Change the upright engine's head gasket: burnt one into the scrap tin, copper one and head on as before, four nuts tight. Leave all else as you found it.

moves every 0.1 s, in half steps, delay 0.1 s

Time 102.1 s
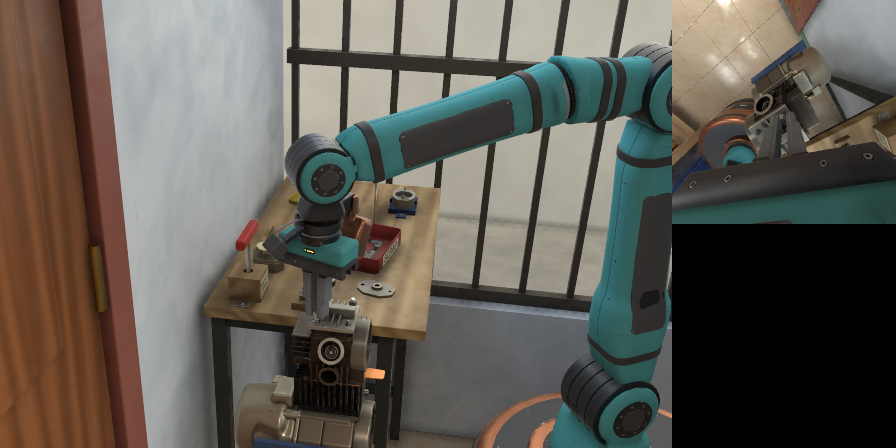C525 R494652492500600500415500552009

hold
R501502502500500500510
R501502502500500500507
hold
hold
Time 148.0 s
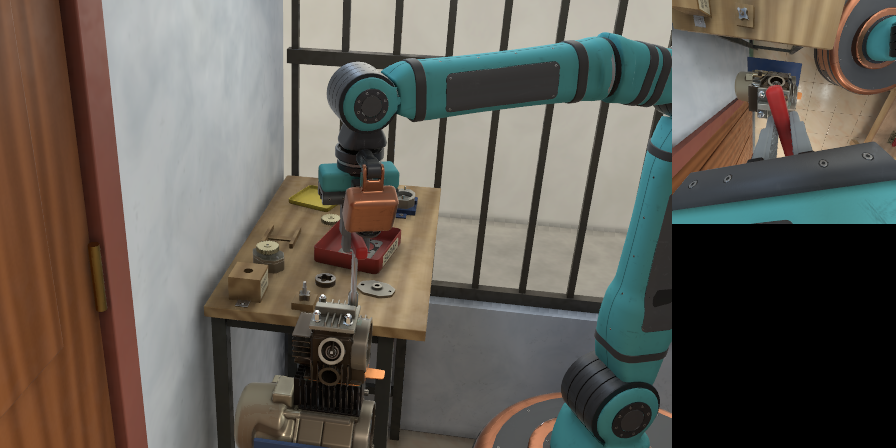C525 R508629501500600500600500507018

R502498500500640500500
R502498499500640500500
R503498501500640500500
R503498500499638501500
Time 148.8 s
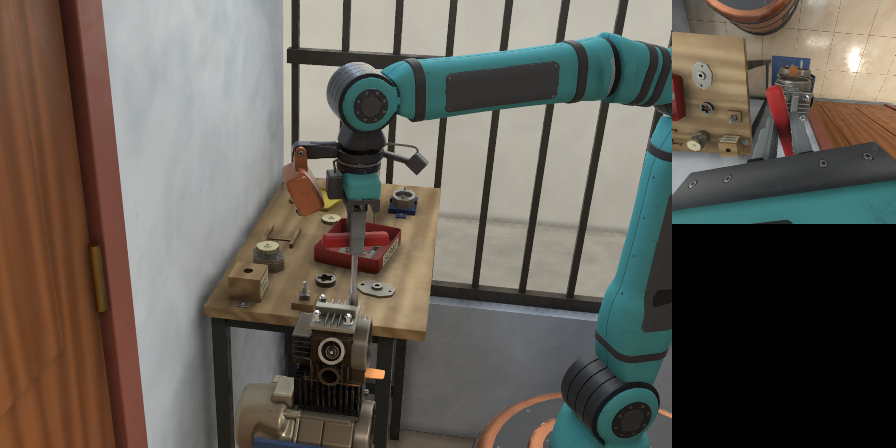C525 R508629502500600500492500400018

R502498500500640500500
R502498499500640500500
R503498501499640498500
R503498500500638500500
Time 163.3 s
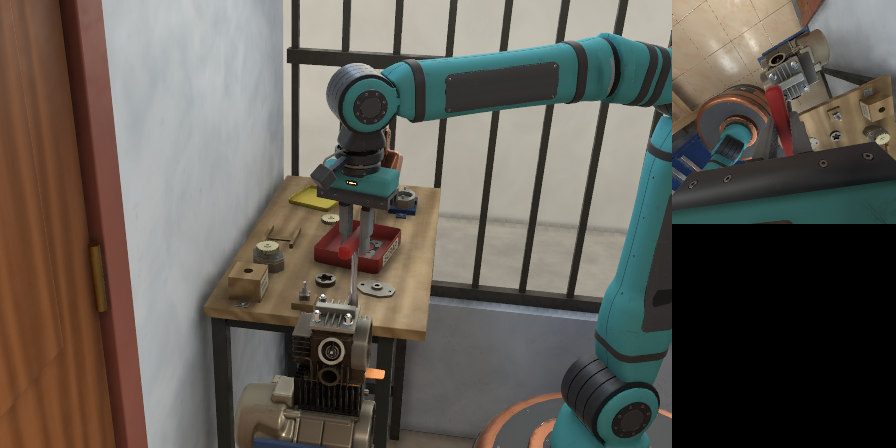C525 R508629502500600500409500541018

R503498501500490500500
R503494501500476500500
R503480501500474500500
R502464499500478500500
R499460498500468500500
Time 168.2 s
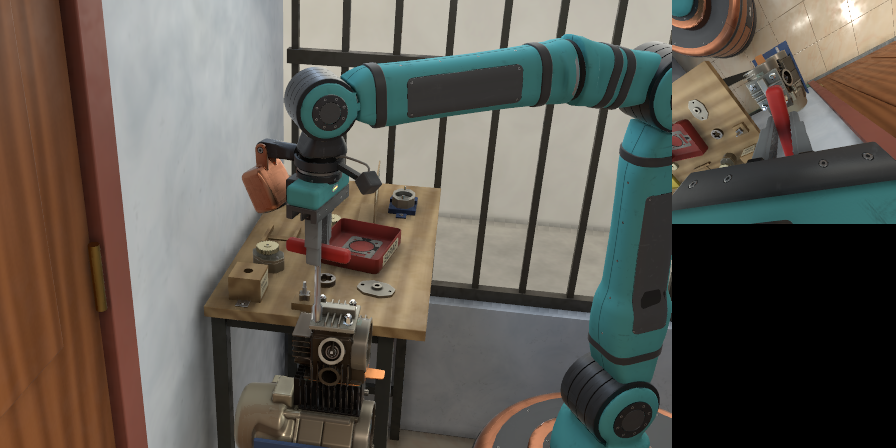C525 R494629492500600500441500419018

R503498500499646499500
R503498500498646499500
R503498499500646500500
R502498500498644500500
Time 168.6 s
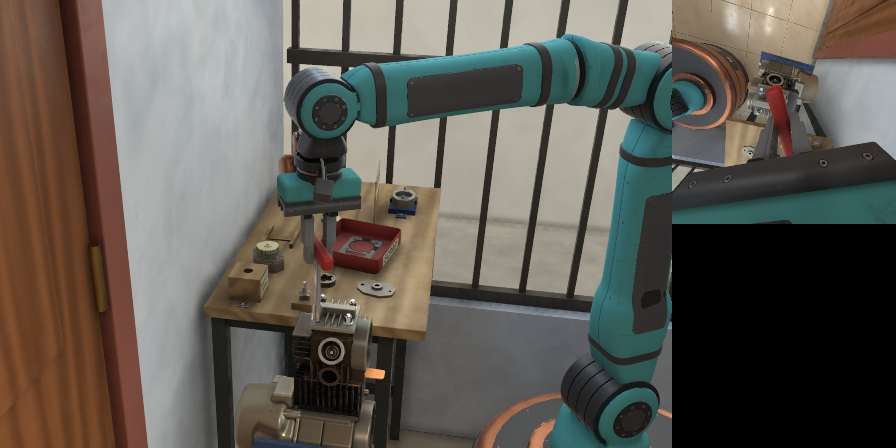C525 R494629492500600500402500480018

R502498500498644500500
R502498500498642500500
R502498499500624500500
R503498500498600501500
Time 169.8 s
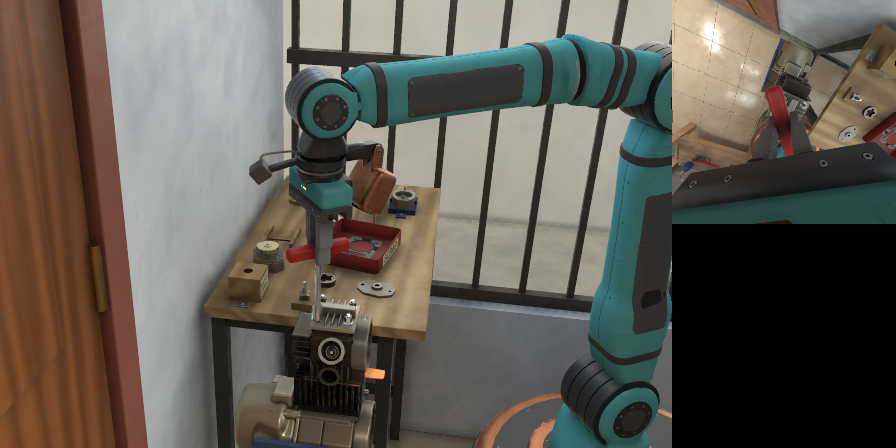C525 R494627492500600500454500589018

R502484501500444500500
R502494501499408502500
R502496501499384502500
R501498501500368500500
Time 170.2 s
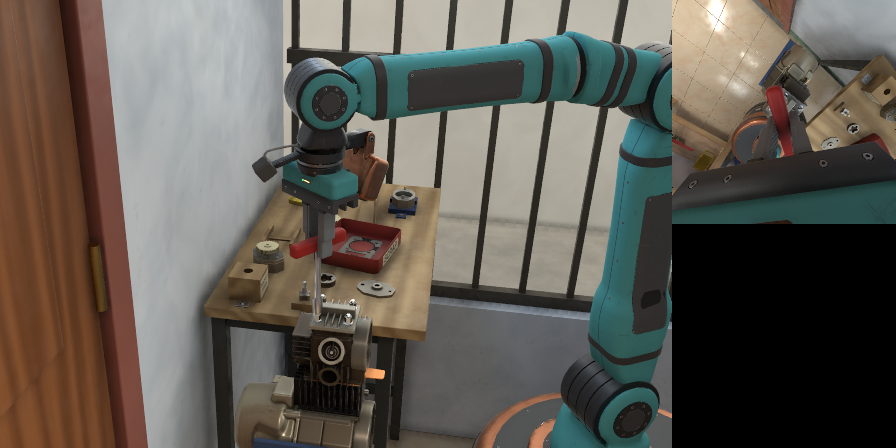C525 R494626492500600500427500568018

R501496502501362502500
R501498502501360502500
R502496501501362502500
R502498500500362500500
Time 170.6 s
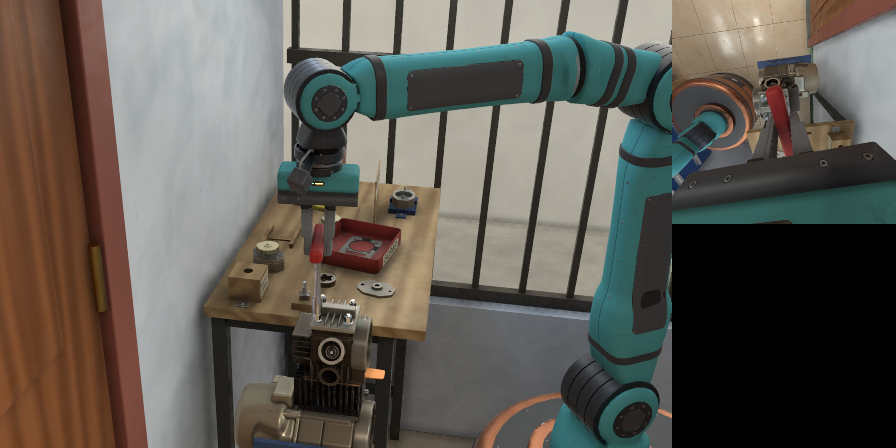C525 R494626492500600500400500496018

R502498500500362500500
R502498501500360500500
R502496501499360502500
R501496501499360501500
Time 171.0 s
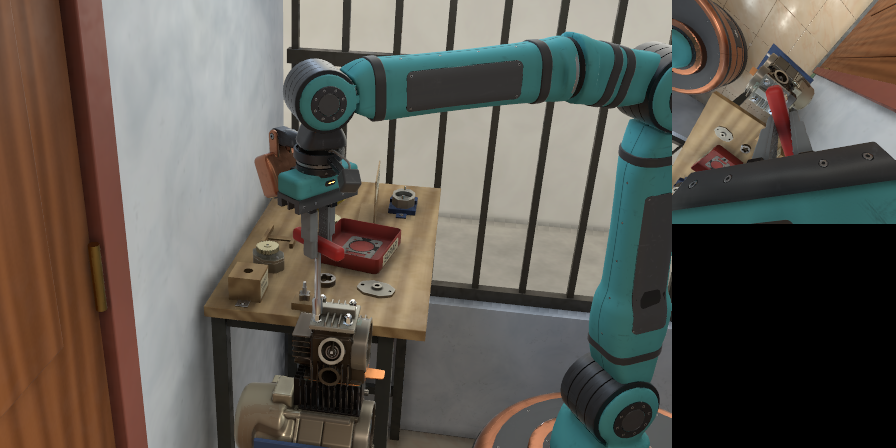C525 R494626492501600500433501425018

R503496500498360501500
R503498501500360500500
R502498502500360500500
R502498502500360500500
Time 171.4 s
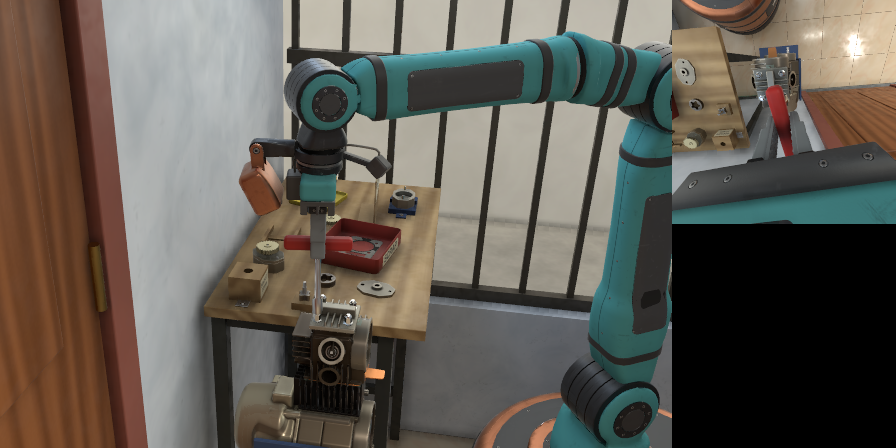C525 R494626492500600500508500400018

R502498500500360500500
R502498501500360500500
R503496499500360500500
R503496500500360500500
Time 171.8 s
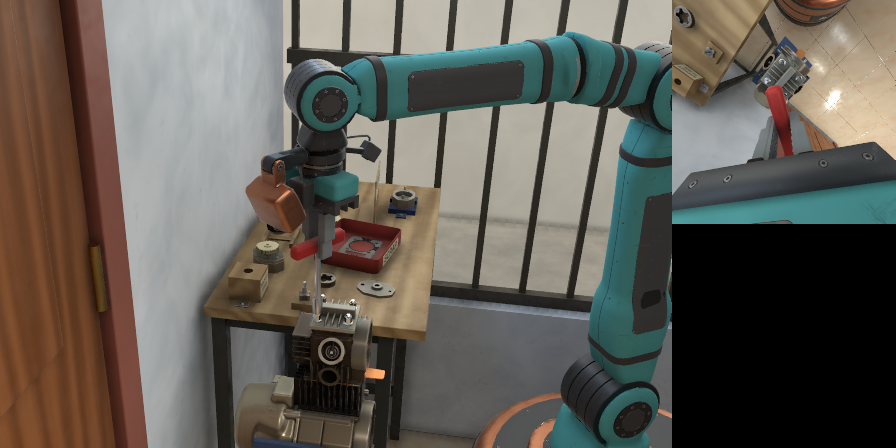C525 R494626492500600500584500445018

R503496501500360500500
R503498501500362500500
R502498502500362500500
R502498502500360498500
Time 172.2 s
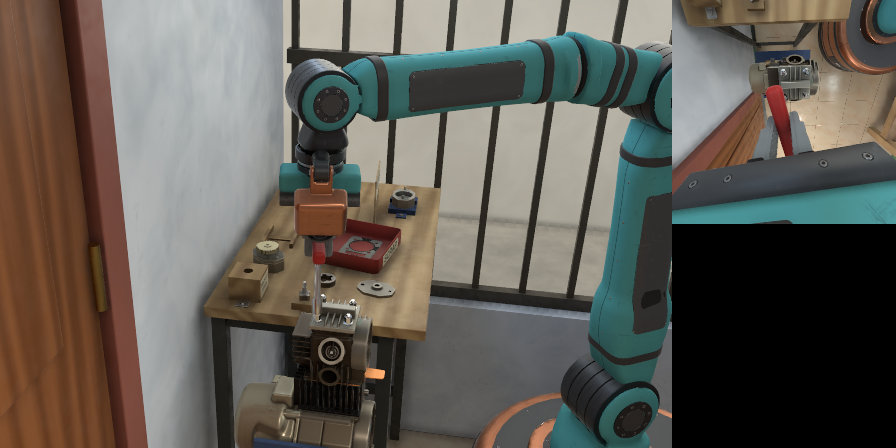C525 R494626491500600500597500522018

R502498502500362498500
R502498501500380500500
R502498501500406500500
R504504502500440500500
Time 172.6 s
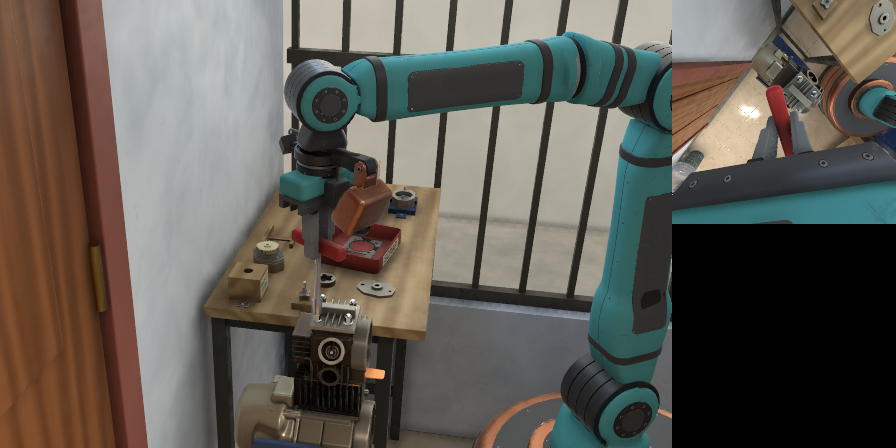C525 R494626492500600500564500577018

R503516500
R501518502500508500500
R501512502500542500500
R503502501500580500500
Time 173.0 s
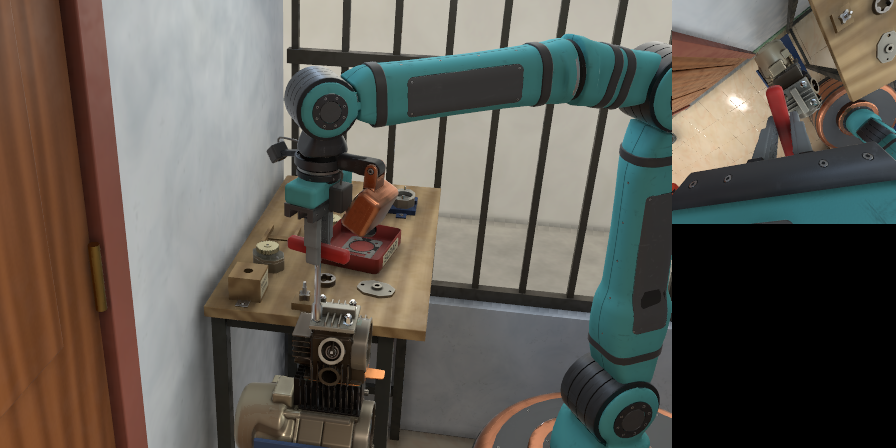C525 R494628492500600500552500585018

R503498501498608501500
R503496500498628501500
R502496501499636502500
R502496501500640500500
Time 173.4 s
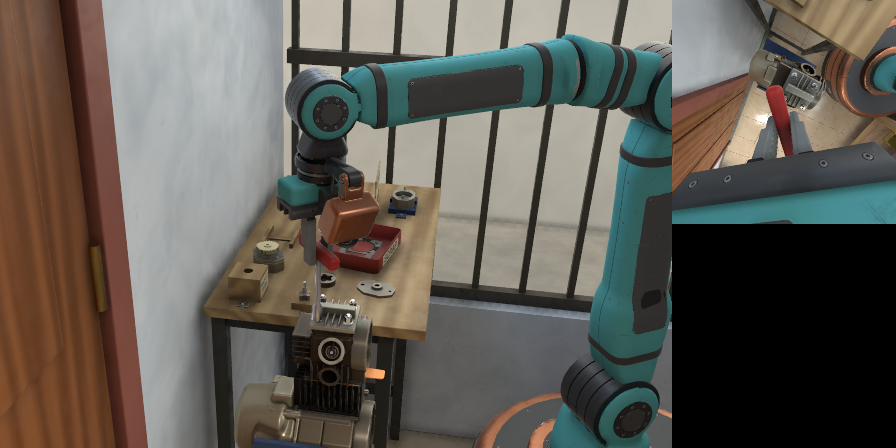C525 R494629492500600500592500540018

R502496501500640500500
R502496500500640500500
R502496502500638500500
R502498501498638501500
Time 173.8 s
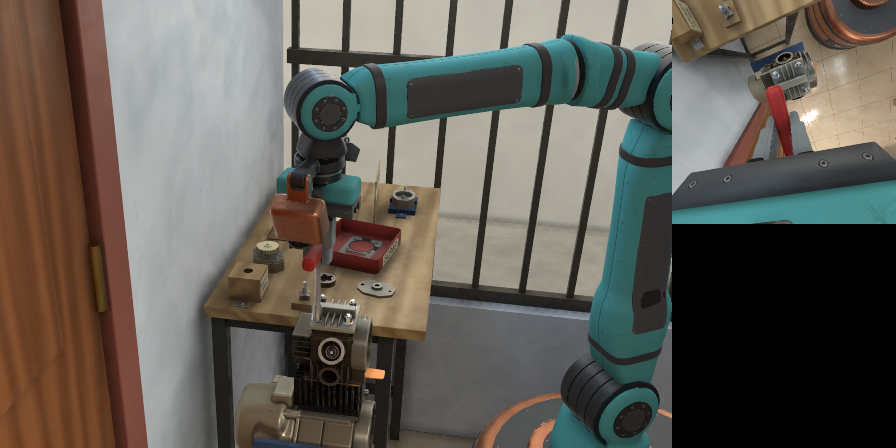C525 R494629492500600501588500452018

R503498501498640501500
R503496500500640500500
R502496501500640500500
R502496501500640500500
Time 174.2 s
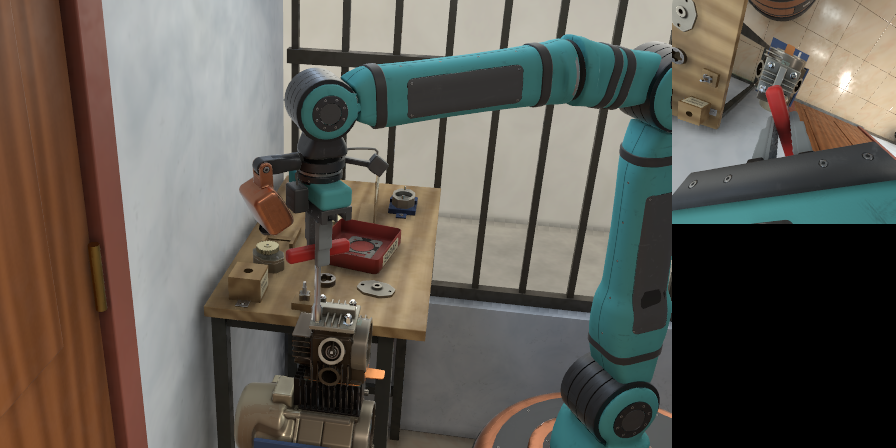C525 R494629492500600500527500404018

R502496501500640500500
R504496500500640500500
R502498502500640500500
R503498501500640500500
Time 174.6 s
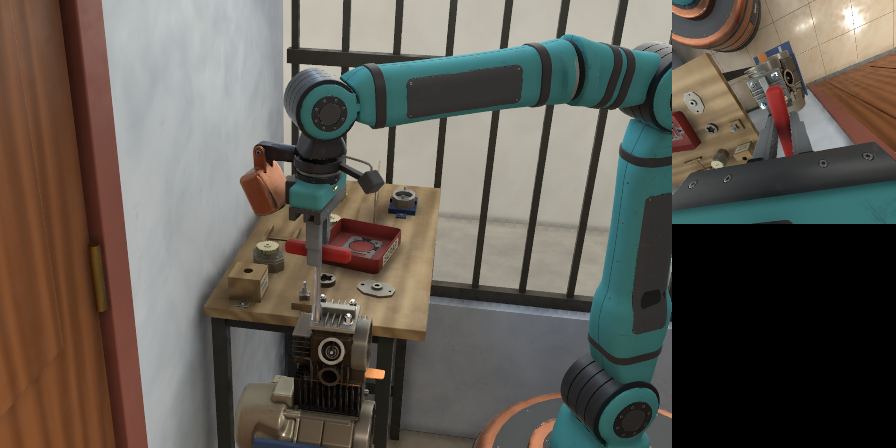C525 R494629492500600500458500409018

R503498501500638500500
R503496500499638499500
R503496500498638499500
R502496501498640499500
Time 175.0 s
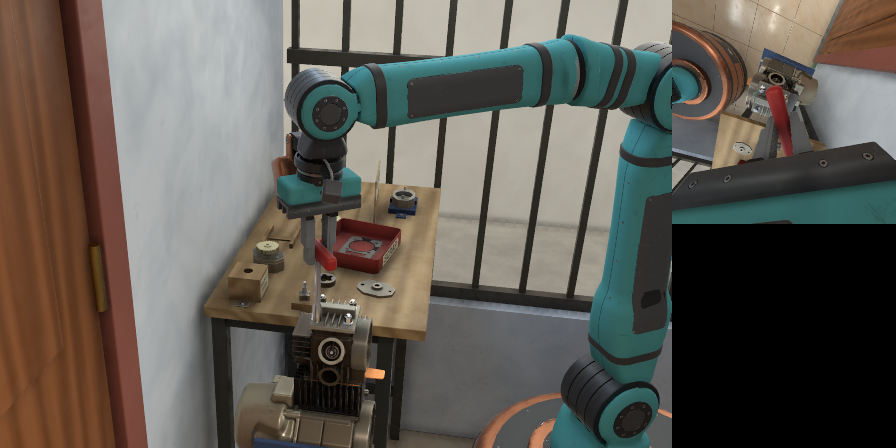C525 R494629492500600500403500477018

R502498500498640500500
R502498500500640500500
R502498500500640500500
R502496499500626500500
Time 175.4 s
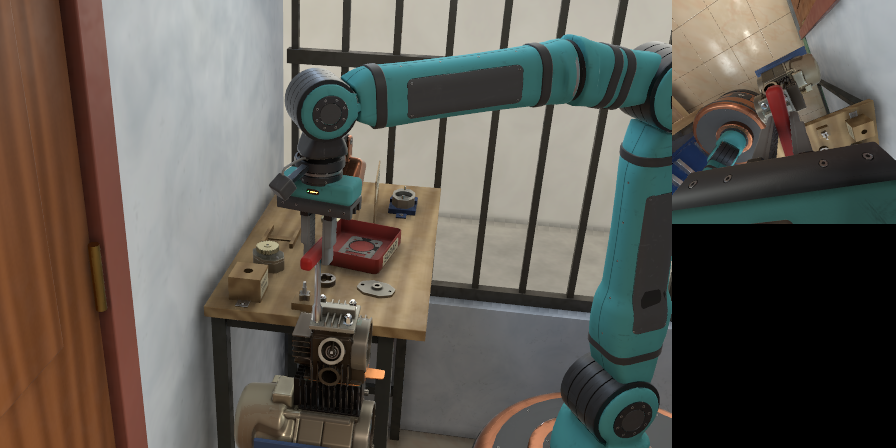C525 R494629492500600500416500555018

R503496501498606501500
R503496500499574501500
hold
hold
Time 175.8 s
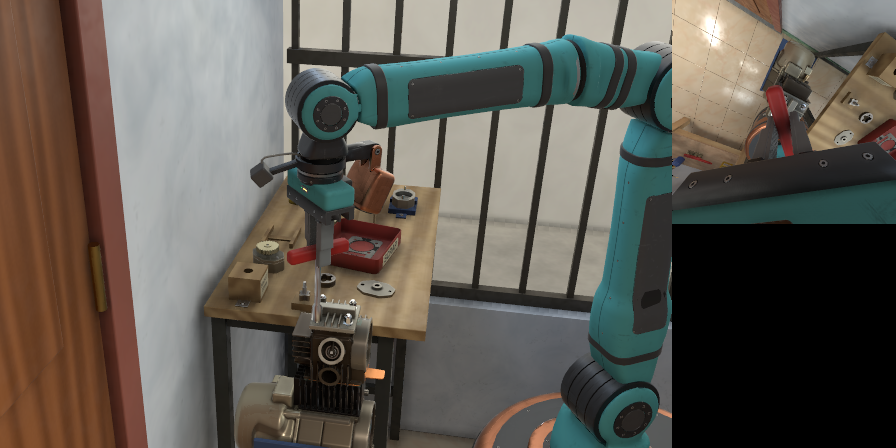C525 R494629492500600500451499587018

R502496501498504499500
hold
hold
R502484501
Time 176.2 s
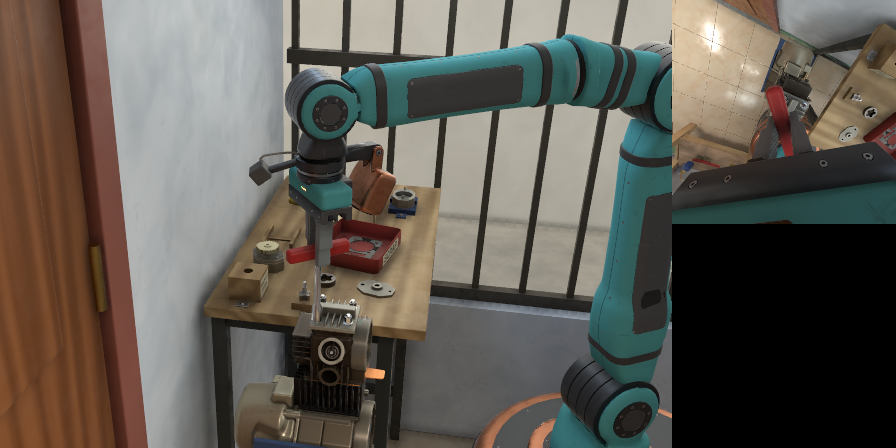C525 R494629492500600500454500589018

R502474501500496500500
R502474501500472500500
R502484501500444500500
R502494501500408500500
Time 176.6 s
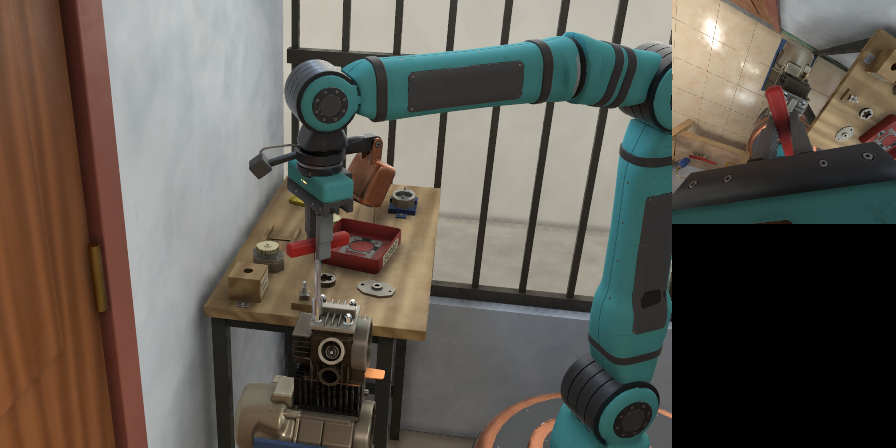C525 R494626492500600500448500585018

R502498501499384502500
R501498501499368501500
R503498500500364500500
R503496501500362500500
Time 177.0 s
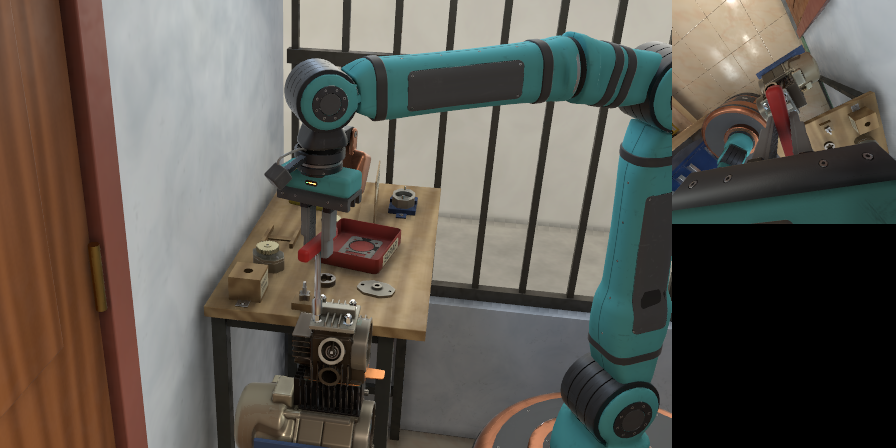C525 R494626492500600500406500535018

R502498501500360500500
R502496502500360502500
R502498502500360502500
R502496501499362502500
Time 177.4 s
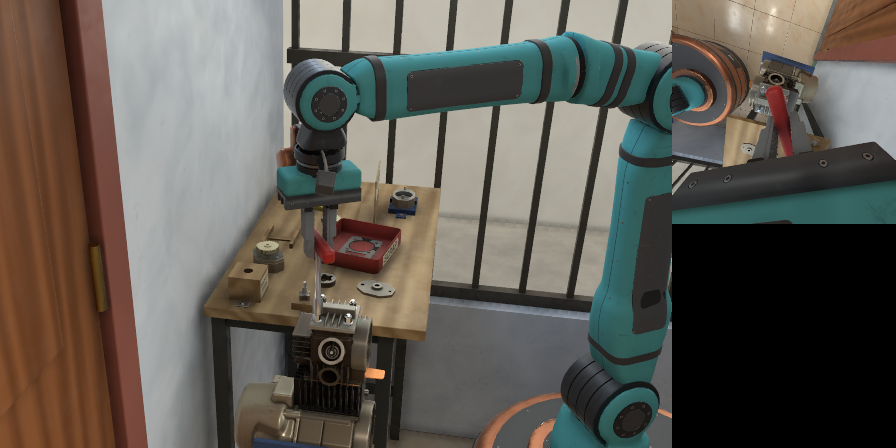C525 R494626492500600500414500448018

R502498501500360500500
R500498500500360500500
R500498500500360500500
R502498499500360500500
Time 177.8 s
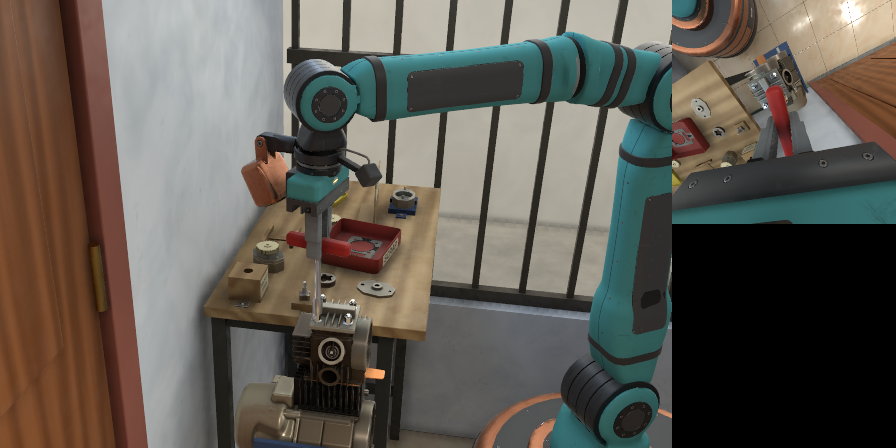C525 R494626492500600500478501402018

R502496502498360500500
R504496502498360500500
R502496500500360500500
R502498501500362500500
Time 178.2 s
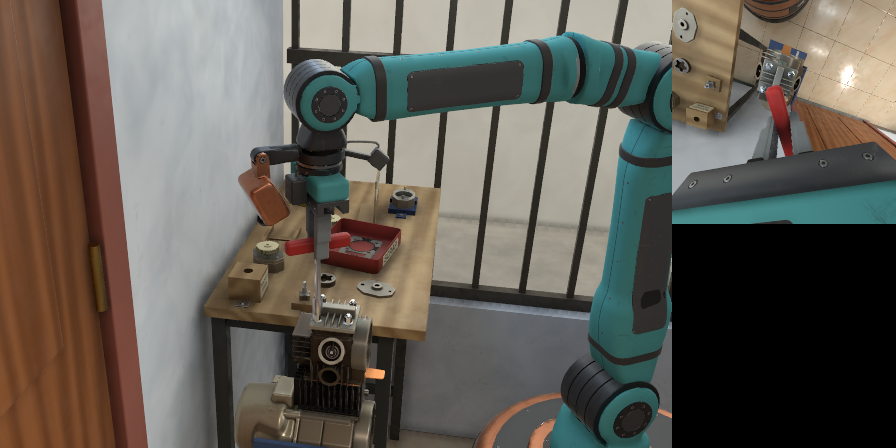C525 R494626492500600500556500417018

R503498499500360500500
R503498503500360500500
R504496502500360500500
R503498501500360500500
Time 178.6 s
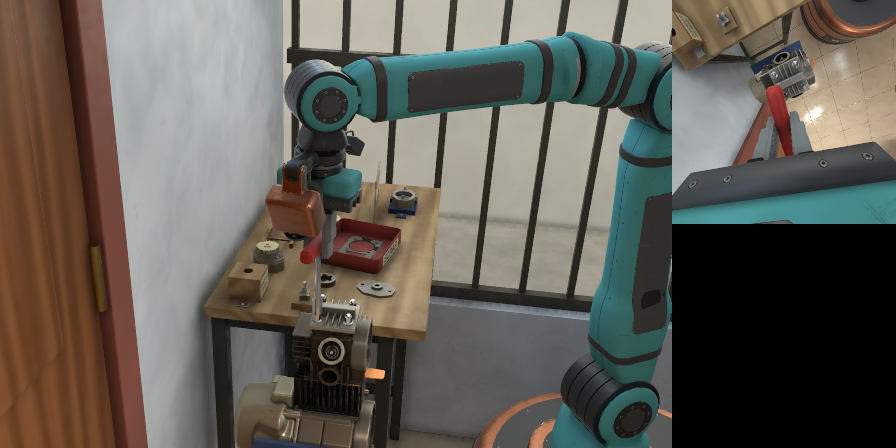C525 R494626492500600500596500473018

R502498500500360500500
R502498500500360500500
R502498500500362500500
R504496502500380500500
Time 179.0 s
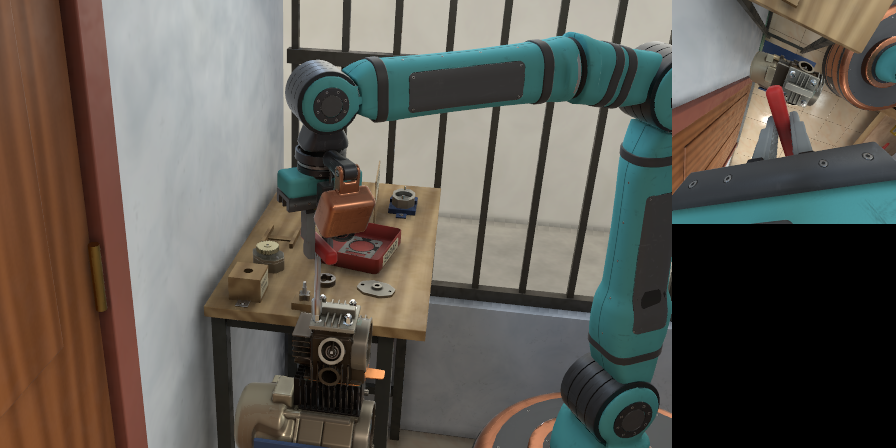C525 R494626491499600500581500559018

R503498502500406500500
R503506503501442499500
R501516502
R501516502500508500500
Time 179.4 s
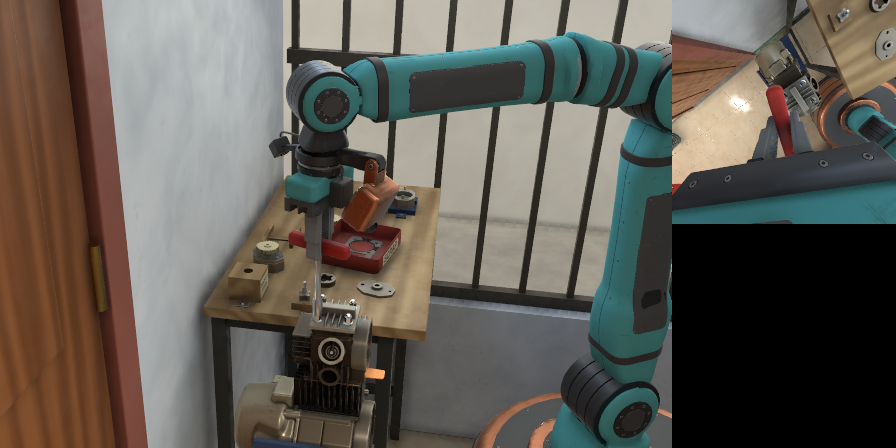C525 R494627492500600500550500587018

R503510501500542500500
R503500501498580501500
R502498499500608500500
R500498500500628500500
